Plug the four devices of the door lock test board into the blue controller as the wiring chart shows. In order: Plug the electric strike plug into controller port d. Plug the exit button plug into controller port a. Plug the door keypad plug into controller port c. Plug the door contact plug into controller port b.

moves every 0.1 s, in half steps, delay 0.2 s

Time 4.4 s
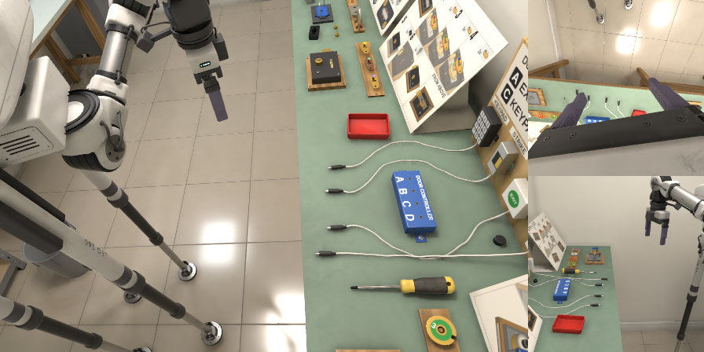C552 R460605378500600500469500595110e410579447

hold
B505500500
B519500500
B534500500
B543500500
B542500500
B530500500
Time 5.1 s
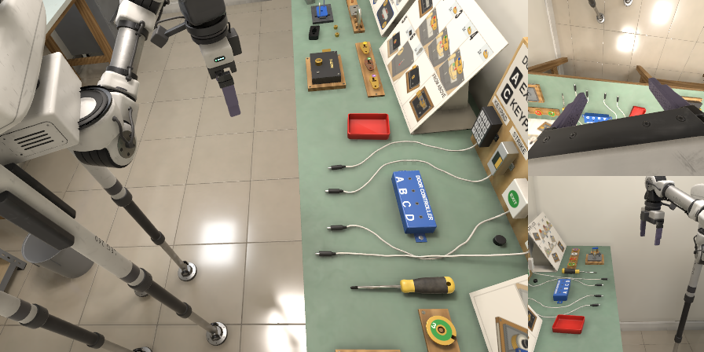C552 R469605381500600500469500595110e417579449

B513500500
hold
hold
hold
hold
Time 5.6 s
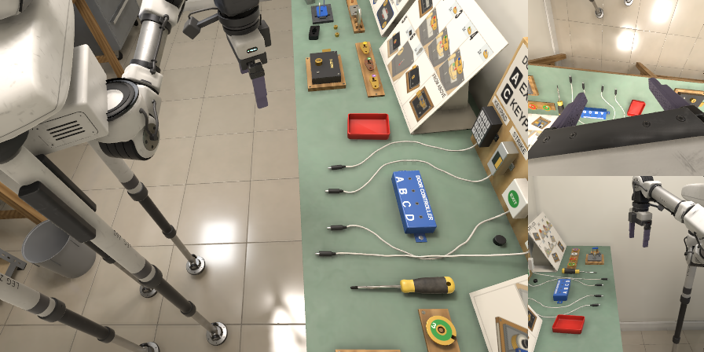C552 R478605384500600500469500595110e429579453

hold
hold
R514514494498502506491
R532532489496506512475
R551554484495510518500
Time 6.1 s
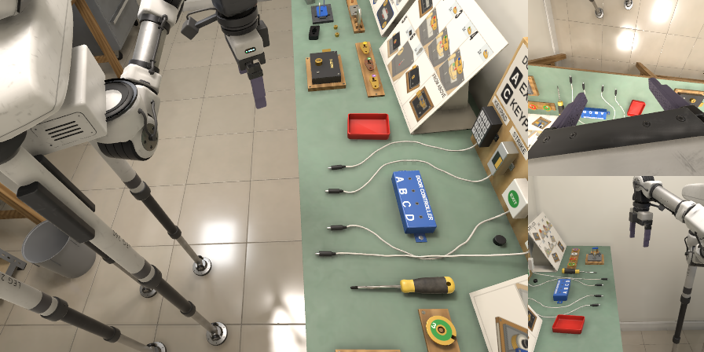C552 R478605384500600500469500595110e429579453

R563568480495512524466
R565576476493512526500
R565580478493512524480e579542475
R561582480495512522500e575544473
R559584480495512522485e575550469
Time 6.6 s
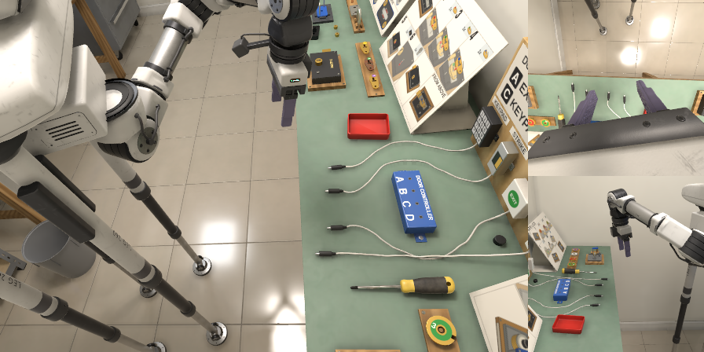C552 R493621379480598496478500598063e446586449

R557586480497512524500e569536460
R557588482497512524491e562528456
R553588482497512522500e562532452
R551590484497512524500e562530444
R547592486499514526500e562524434
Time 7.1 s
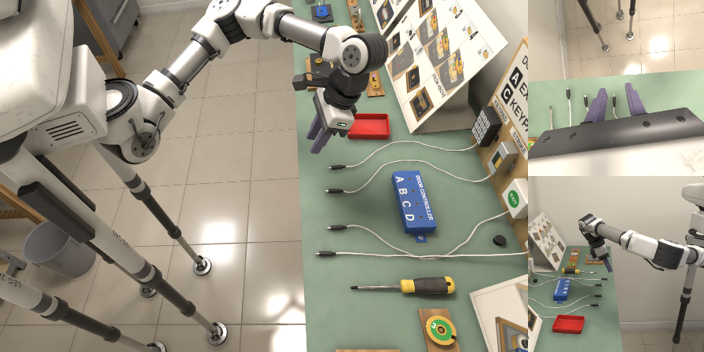C552 R508644374458591496489500599033e465597440

R542590487499514528500e561528428
R534586489499514528500e557534426
R526580493501514528500e551546428
R514558496501512522500e536540445
R506536498502508514500e521522463
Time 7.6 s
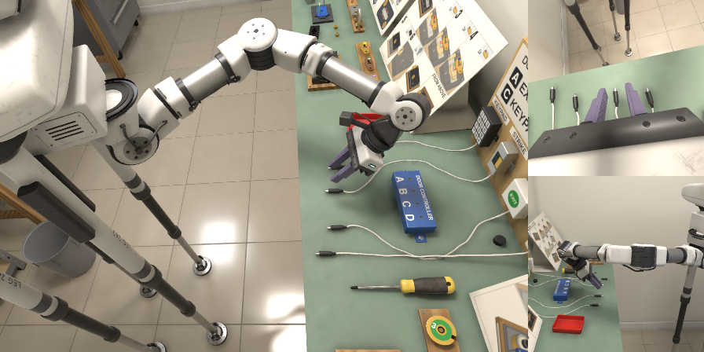C552 R519667371436577501502500600033e482605423

R502514500e509504482
R500504500
hold
hold
hold
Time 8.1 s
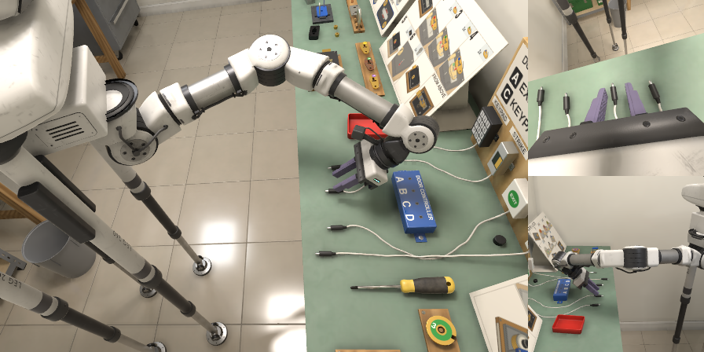C552 R521674371430571505507500600033e487611414

R496508492500500500491
R494516488
R494524490
R498528496500502500500
R500524498
R500514498
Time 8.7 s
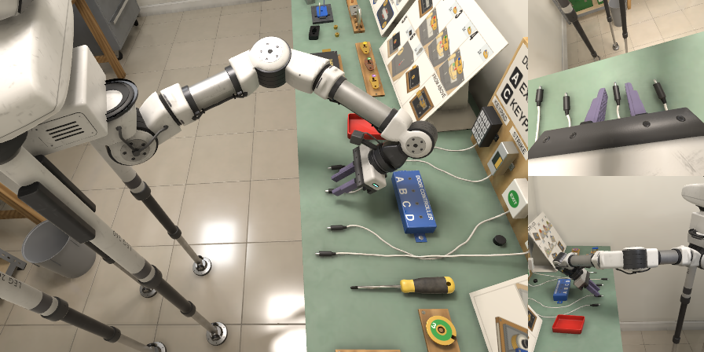C552 R520677369430571505507500600027e487612414

hold
R500502500
R500500500500500500476
R500500500
hold
hold
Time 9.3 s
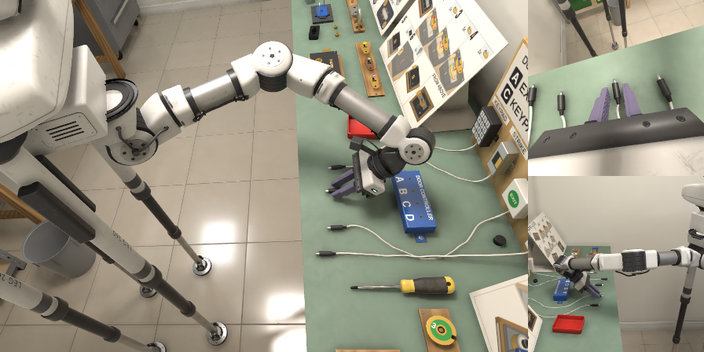C552 R520680369430571506508500600024e488614413

hold
hold
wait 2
R502488500498498492500
R504474496499498484500
R512458490497500472500
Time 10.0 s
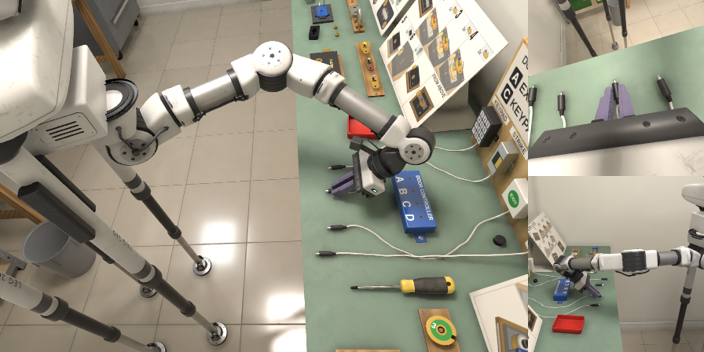C552 R520680369430571506508500600010e488614413

R521454483497500464500
R533454475497498462500e480440513
R539460469497498462500e484446503
R545468466497498460500e488456498
R549474462497498460500e490466496
